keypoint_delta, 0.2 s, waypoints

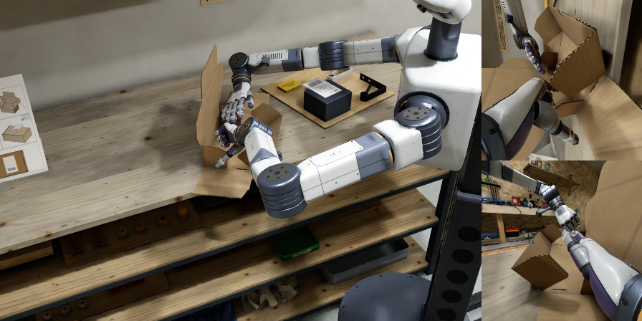R 5 1078 1615, 36 75 -55, -43 -40 -81, 29, tips 56 104 74, 27 143 97, 4 153 102, -18 145 97, -41 125 81. L -95 1065 1426, -67 73 9, -15 -1 -99, 72, tips 15 12 123, 15 -106 124, 7 -43 74, -10 -40 66, -21 -40 59. Base. Camera 1121, -2 61 79, 100 3 0

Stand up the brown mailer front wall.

R498508500510496502504493495t501500500i500500500m500500500r500499501l500500500 L499461501504501503502501494t500500500i500500500m500500500r500500500l500500500 B500500500
